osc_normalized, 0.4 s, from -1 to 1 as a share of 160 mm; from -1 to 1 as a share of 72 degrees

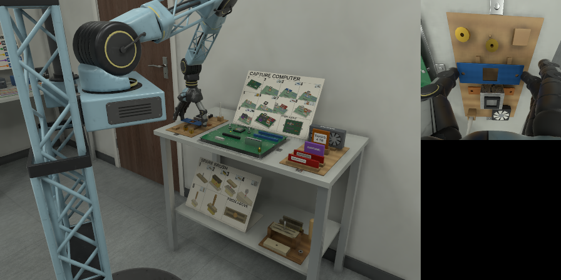R 505 568 42, -1 1 -100, -45 89 1, 127, tips 0 -77 177, 30 101 174, 0 73 178, -30 106 171. Base. Camera -48 -911 570, 37 85 -38, 91 -41 -2

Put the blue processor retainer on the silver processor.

[0.377, -0.423, 0.171, 0.000, 0.000, 0.000, -0.47, 0.000, 0.000, 0.000, 0.000, -0.025, 0.006, 0.000, 0.000, 0.000, 0.000, -0.034, 0.014, 0.000, 0.000, 0.000]
